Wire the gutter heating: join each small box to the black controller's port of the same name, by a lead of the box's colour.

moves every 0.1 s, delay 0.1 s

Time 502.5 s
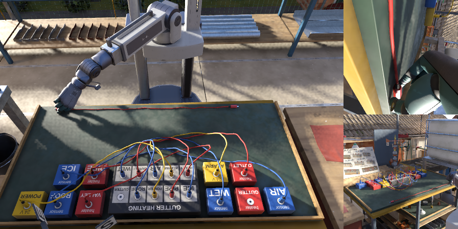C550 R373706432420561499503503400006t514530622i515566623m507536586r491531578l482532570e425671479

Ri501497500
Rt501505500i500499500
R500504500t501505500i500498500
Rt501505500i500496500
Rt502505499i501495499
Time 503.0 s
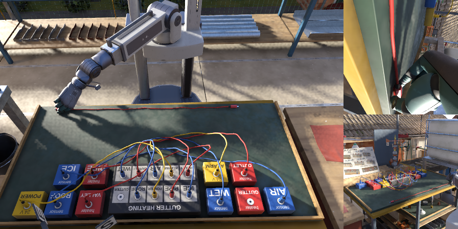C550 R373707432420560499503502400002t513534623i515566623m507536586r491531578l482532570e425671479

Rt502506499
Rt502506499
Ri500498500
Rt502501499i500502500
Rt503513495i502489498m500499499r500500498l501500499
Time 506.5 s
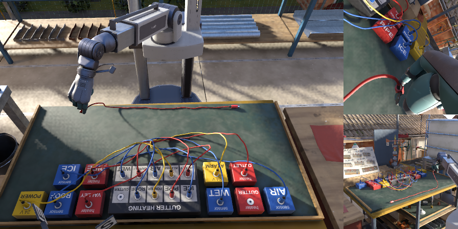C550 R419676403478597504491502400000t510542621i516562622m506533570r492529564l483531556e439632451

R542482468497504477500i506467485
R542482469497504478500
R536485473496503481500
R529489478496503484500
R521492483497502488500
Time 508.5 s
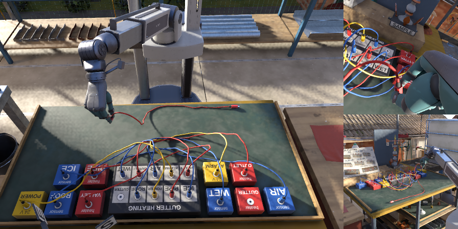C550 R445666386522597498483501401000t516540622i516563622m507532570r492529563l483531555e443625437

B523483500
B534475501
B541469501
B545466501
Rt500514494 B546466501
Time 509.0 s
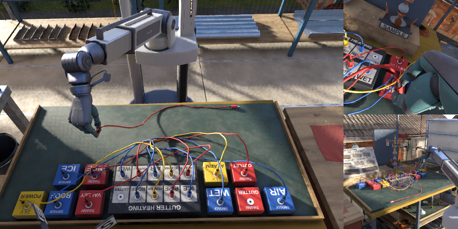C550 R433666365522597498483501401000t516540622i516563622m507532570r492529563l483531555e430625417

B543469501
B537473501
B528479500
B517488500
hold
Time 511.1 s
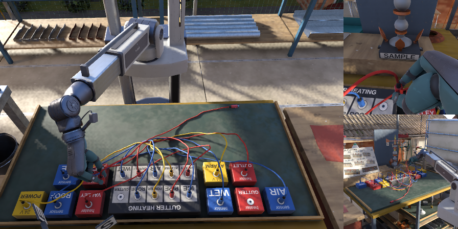C550 R448676331558580487477501403000t514540622i516563622m507532570r492529564l483531556e428644389

R501526499
R500518500t505529485i505472490l501500500
R500509500t504522490i503482494m501500499r500500498l501500499
Rt503519492i502485496l501500500
Ri502483495r500500499
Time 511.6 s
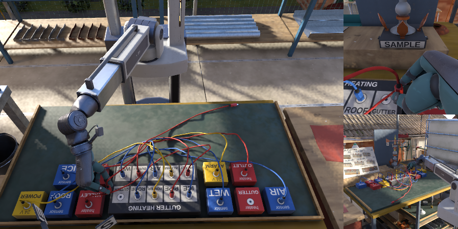C550 R449687330560579486476501403000t514541622i516563622m507533570r492529563l483531556e428651389

hold
R501501499
R507504499
R514507499501500499500
R515509498501500498500
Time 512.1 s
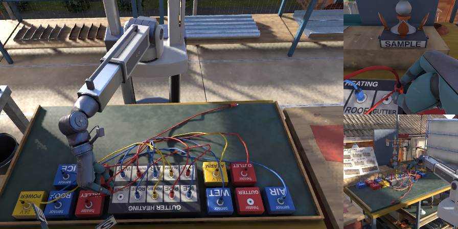C550 R451688330560579486476501403000t514541622i515564622m507533570r492529563l483531556e431652389

R512510498
R506509499
R501507500
R500505500
R500503499
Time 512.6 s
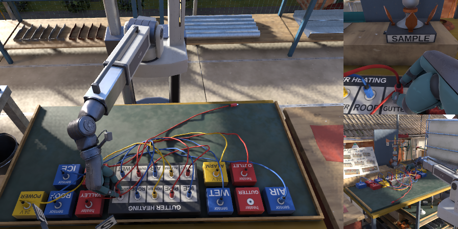C550 R455692330561578487476502403000t514541622i515564622m507533570r492529563l483531556e433656389

R502502497
R504501495
R505500494
R505500494
R505500494
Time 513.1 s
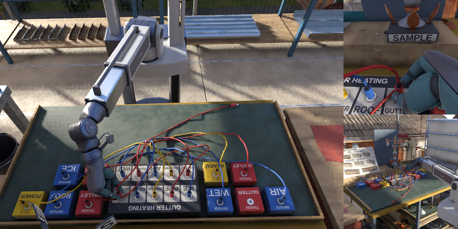C550 R457693328561578487476502403000t514541622i515564622m507533570r492529563l483531556e435656386

R505500494
R504500495
R504499495
R501496498
R497492502
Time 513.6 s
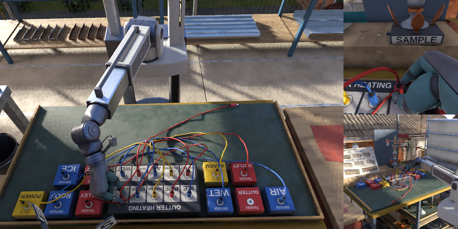C550 R459692326561578487476502403000t514541622i515563622m507533570r492529563l483531556e437656384

R491492505
R487494506
R485494506
R484494506
R484494506
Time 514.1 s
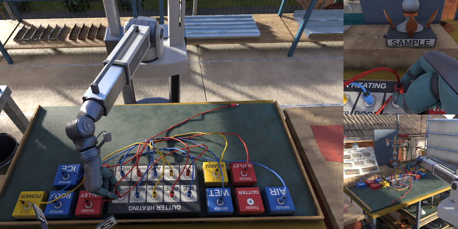C550 R453689328561578487476502403000t514541622i516563622m507533570r492529563l483531556e431652387

R486495506
R492497504
R497499501
hold
hold
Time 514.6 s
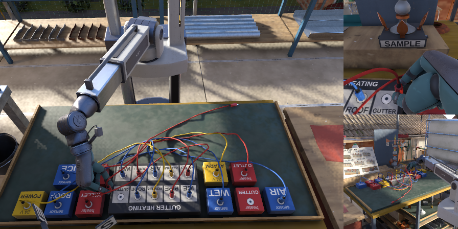C550 R449687331561578487476502403000t514541622i515563622m507533570r492529563l483531556e428651389

hold
R509504497501500500500
R517507495502500500500
R518509494502500500500
R515509495
R508508497501500500500
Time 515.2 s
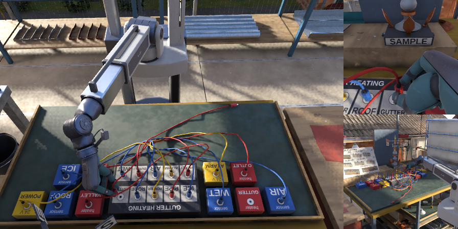C550 R455690329561579489476504403000t514541622i515563622m507533570r492529563l483531556e434654386

R502507499
R500505500
R500504500
R500504500
R500504499
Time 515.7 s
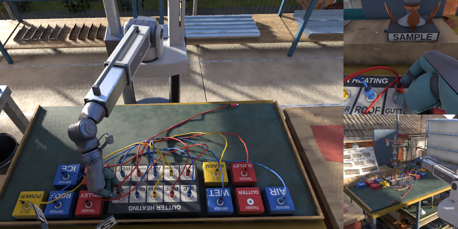C550 R456693329561579489476505403000t514541622i515563622m507533570r492529563l483531556e434656386

hold
Rt504522490i504479494m499500500l501500501
Rt504526487i504475492
Rt505529485i505472490
Rt505532482i505468487
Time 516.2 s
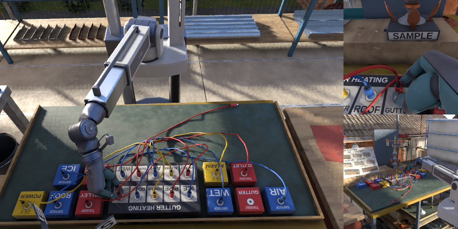C550 R456693329561579489476505403000t514541622i515564622m507533570r492529563l483531556e434656386

Rt505533481i506466486
R499503500498500499500t505529485i505471490m501500500
R499504501497500499500t504526487i504475491
R500504500499500501500t503523489i503477493
R501504499501500504500t503522490i503480494
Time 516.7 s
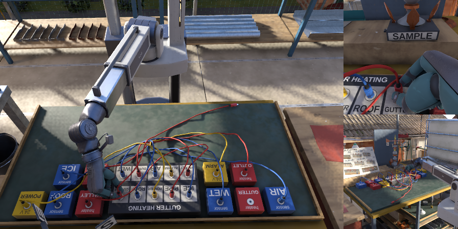C550 R456694329561578487476502403000t515541622i515563622m507533570r492529563l483531556e434657387

R502503499502500510500t503521491i503481495
R503502499504500515500t502520491i503482495
R503502499505500518500t502519492
R503502499505499519500i503483496
R502502499505499519500t501518492
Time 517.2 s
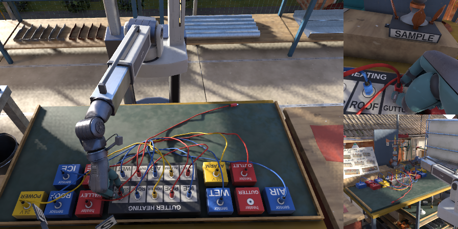C550 R457694329541591491476502403000t516541622i516564623m507533570r492529563l483531556e444651385

R502502498505500517500
R501503499503500511500
R500503499
hold
hold
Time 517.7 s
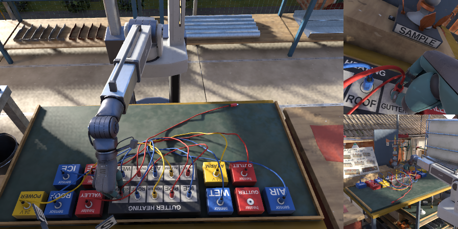C550 R457694329523597496476501403000t516541622i517563623m507533570r492529563l483531556e450648383

R497504499501500493500t501522490i501480494r499500500l500500502
R495504499502500488500t504533482i504468488m500500501l501500503
R495506499501500492500t505539475i506461482l501500502
R497507500499500497500i508461482l501500501
R498509501498500500500t505540474i507462481m500500499
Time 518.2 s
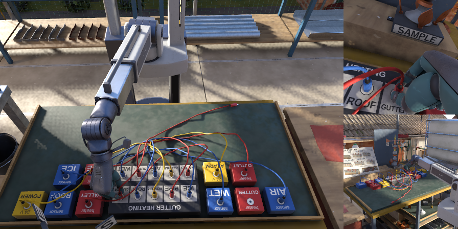C550 R456694328534594496477504403000t516541622i516562622m507533571r492529564l483531557e445650383

R498510500498501501500
R499511500499502501500
R499509500499503501500
R499510500499509501500
R500510500500515500500
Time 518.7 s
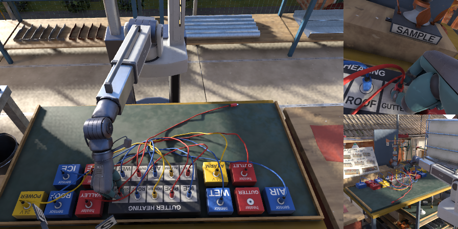C550 R456696329533594490473500404000t517541622i517563622m507533571r492529564l483531557e447652386

R501510500500517500500
R501510500501518501500
R500511500501518501500
R500511499501516501500
R499511499501511501500
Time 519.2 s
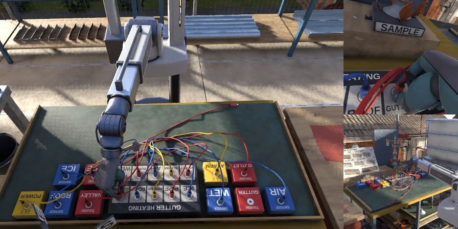C550 R457696329528594480444499417000t514542622i517564623m507533571r492529564l483531557e457653388

hold
hold
hold
R498506499
R498501499
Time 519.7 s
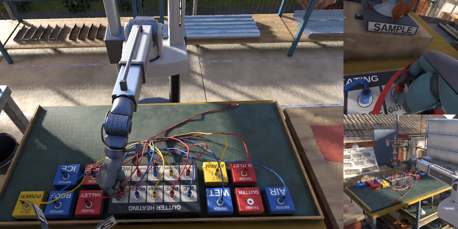C550 R457696329526594478439499421000t513542622i518563623m507533571r492529564l483531557e458652388

R498499499
R498497500
hold
hold
R498499500t509538476i506461481
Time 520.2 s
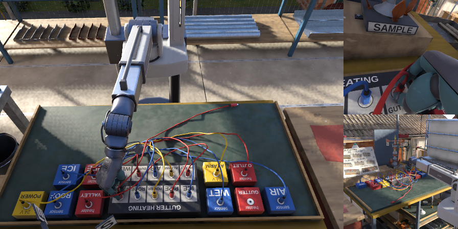C550 R457695329526594479439499421000t512542622i517563622m507533571r492529564l483531557e458651388

R498500500t507528484i504470488m500500502r500500502l500500502
Rt504506496i500488497m499501509r500501507l500501508
R497498500t503489500i498501500m499502513r500500509l500500510
R492489505t503487500i498503500m500501508r499502510l500501510
R486477511t503488500i499503500m500501504
R481467515t501494500i499502500m500502506l500502505
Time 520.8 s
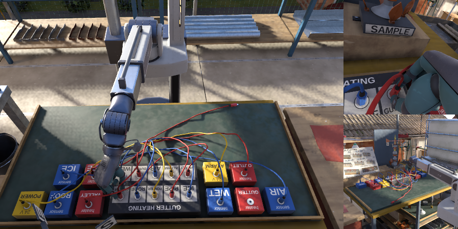C550 R454690331526594479439499421005t515530622i515566623m507534581r491530577l482531568e456647390

R480461517500499500500t500499500i500501500r500501501l500501502
R485457520501495501500l500501502
R495457521502489503500
R514470516504482505500
R533485511505477507500
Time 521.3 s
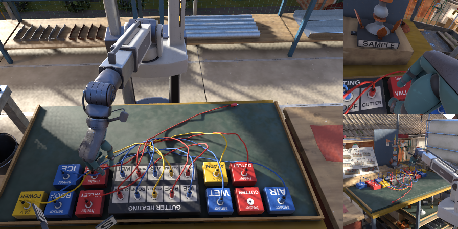C550 R450669342525596485453499412008t515529622i515566623m506536587r491532578l482532570e450629399

R540492509504474508500
R540494509503473508500
R538494510502473508500
R537495511502473508500
R536497512501473508500
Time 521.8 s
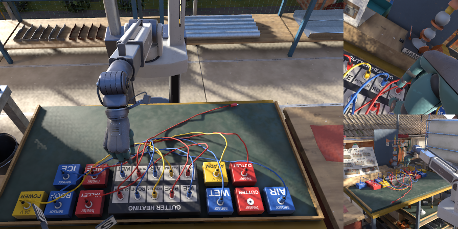C550 R471666348512599500501500400008t515529622i515566623m506536587r491532578l482532570e461624399

R535498511500474508500
R533498511499474508500
R533498512498473507500
R532499512497473507500
R531500511496474507500
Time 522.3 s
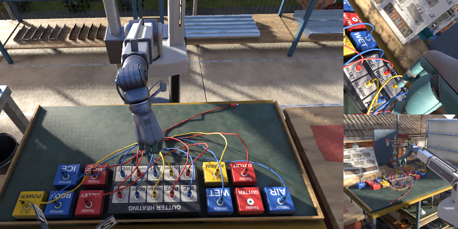C550 R489664355496600498549501413008t515529622i515566623m506536587r491532578l482532570e472622402

R531500512496474507500
R530500512495474506500
R531500512494474505500
R531501513494473505500
R531501513494474504500
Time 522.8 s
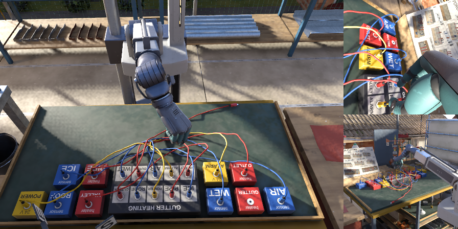C550 R506664362488598483585501448008t515529622i515566623m506536587r491532578l482532570e482622405

R531501514493474503500
R531501515492474503500
R532501516492474502500
R531500517492474501500
R531500519492473500500
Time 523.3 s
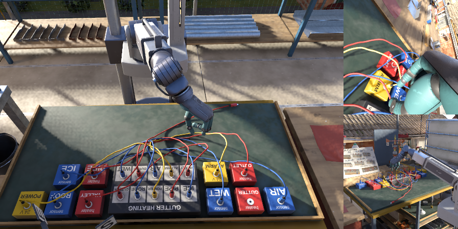C550 R524664371496593464600502495008t515529622i515566623m506536587r491532578l482532570e492623409

R532501521492473499500
R532502522492474498500
R531502524492474498500
R530502526493474497500
R529503529493474496500
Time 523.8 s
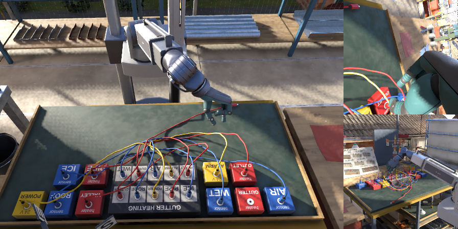C550 R543665384520586453590503544008t515529622i515567623m506536587r491532578l482532570e501626414

R527505531493473495500
R526507533494473494500
R525508534495474494500
R523511536495474494500
R520514538495473493500
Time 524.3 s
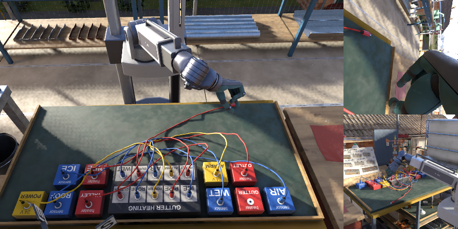C550 R559668403551577461558503581008t515529622i515567623m506536587r491532578l482532570e509633420

R516518540496473492500
R514521541497473492500
R511527542498473492500
R508532541499474493500
R504533534500479494500
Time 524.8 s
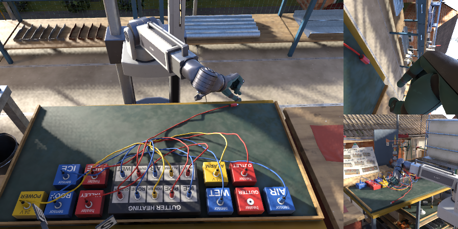C550 R567681428575565489512504599008t515529622i515567623m506536587r491532578l482532570e516648426

R501532525501485495500
R500528515501490497500
R500520507500495499500
R499511502
hold
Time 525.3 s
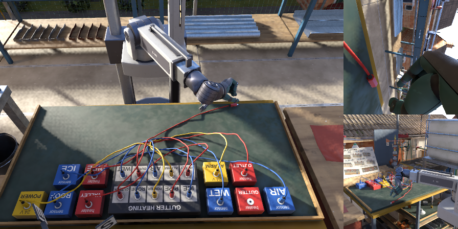C550 R568693436580561501495504600008t515529622i515567623m506536587r491532578l482532570e519660429

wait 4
R499499499
hold
hold
R498512499501498500500
R498523499501497500500
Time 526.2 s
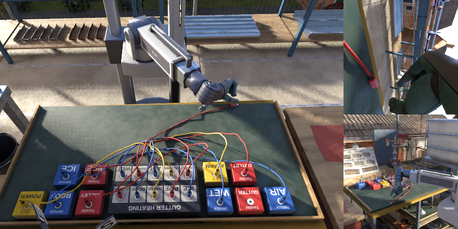C550 R568695436579561503494503600008t515529622i515567623m506536587r491532578l482532570e519661428

R499524499500497500500
R499519499
R498514499
R498510499
R499506499
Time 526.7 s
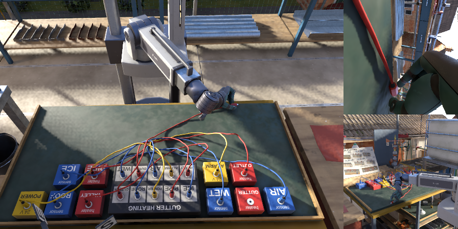C550 R568705436579561505492503600008t515529622i515567623m506536587r491532578l482532570e519669427

R500504499
hold
R499502499
Rt501506499i501496500m500500499l501500500
Rt502512497i502489498m500498496r500499496l501499496
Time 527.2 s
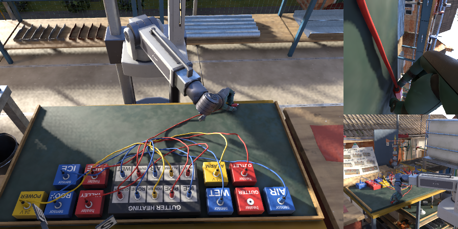C550 R568706436579561504492503600007t514529622i515566623m506536587r491532578l482532570e519670427

Rt503519493i503482495l502499496
Rt503516494i503483495m500498496r500499496l502499496
Rt502508497i502488497m500498496r500499496l502500496
Rt501506499i501490498m500498496r500499496l501499496
Rt501507498i501488497m500499496r500499496l501499496
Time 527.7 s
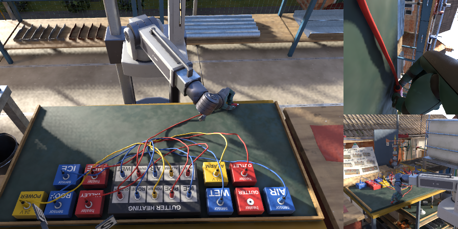C550 R568706437579561505492503600000t515537620i516563622m506533581r492530573l484531563e519670427

Rt502515494i503479493m500499496r500499496l500499496
R499502499t504526486i506467486m500499496r500499496
Rt505527486m500499496r500499496l500500498
R499502498t505527485i507467485m500499496r500499496l501501498
Ri506467485m500500496r500500496
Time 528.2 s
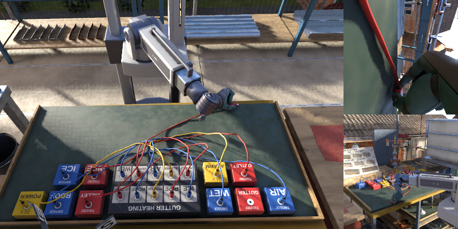C550 R568707437579561505492503600000t514539619i516561622m507532575r492528568l483530559e519671427

R499503498r500500496l500501499
Rt505526486m500500497
hold
hold
hold
R499501499
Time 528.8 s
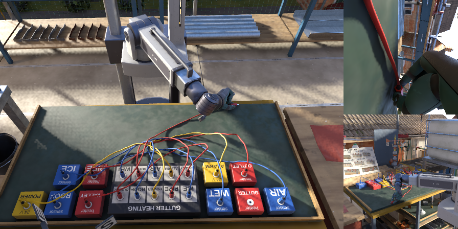C550 R568707437579561505492503600000t514539619i516561622m507532571r492528565l483531557e519671427

R499500499
R499499498
R499498498
R499497499
R499495499
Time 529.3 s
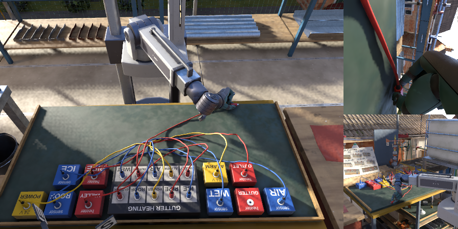C550 R568706436579561505492503600000t514539619i517561622m507532571r492528565l483531557e519670427

R499493499t504523488i505469487m500500499r500500497l501500500
R499491499t503516493i503478492m500500498l501500499
R498488499t502508497i501486496
R497487499t502509497
R497491499i502487496l500500501
